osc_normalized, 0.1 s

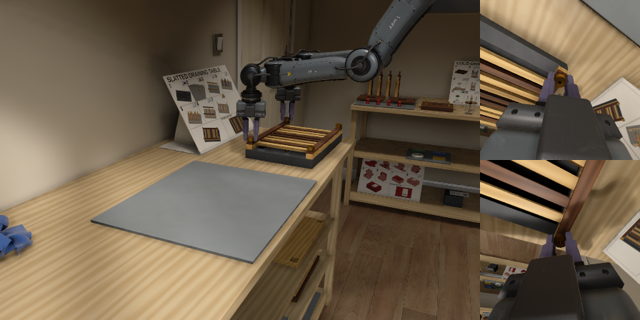R 511 -147 76, 0 0 -100, 92 40 0, 23. L 559 180 76, 0 0 -100, 98 20 0, 23. Base. Camera 138 1503 469, 31 -89 -32, -94 -33 0

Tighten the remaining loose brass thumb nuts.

[0.000, 0.000, 0.000, 0.000, 0.000, -0.327, 1.00, 0.000, 0.000, 0.000, 0.000, 0.000, -0.328, 1.00, 0.000, 0.000, 0.000]
